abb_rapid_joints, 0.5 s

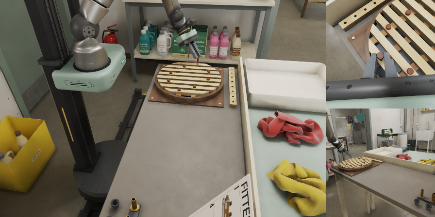R joints -41 39 3 117 -75 42 143, 489 228 90, 54 -36 -76, -55 -83 0, 13. Torso joints 549. Base. Camera 546 -972 703, -15 77 -62, 98 17 -2
MoveAbsJ [-40.7,38.7,2.9,117.0,-75.5,42.3,142.9], vmax, fine, tool0;
g_MoveTo 13.3;
Set_torso [549.2];
Set_base [0.0,0.0,0.0];

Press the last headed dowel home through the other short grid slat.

MoveAbsJ [-40.1,39.8,3.5,115.6,-73.4,43.3,139.7], vmax, fine, tool0;
g_MoveTo 0.3;
